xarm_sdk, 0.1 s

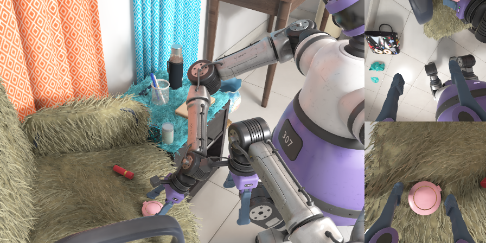R 556 -14 104, 60 -2 -80, -7 -100 -3, 94. L 376 177 329, 0 0 -100, 0 -100 0, 100. Camera 649 748 1054, -17 -77 -62, -98 19 4
right.set_servo_cartesian([555.8, -14.0, 104.2, -178.2, -36.8, -4.9])
right.set_gripper_position(795)
left.set_servo_cartesian([375.8, 177.1, 329.4, -180.0, 0.0, 0.0])
left.set_gripper_position(850)

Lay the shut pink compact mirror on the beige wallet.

right.set_servo_cartesian([555.5, -14.4, 102.0, -178.2, -36.8, -4.9])
left.set_servo_cartesian([375.7, 177.3, 329.2, -180.0, 0.0, 0.0])
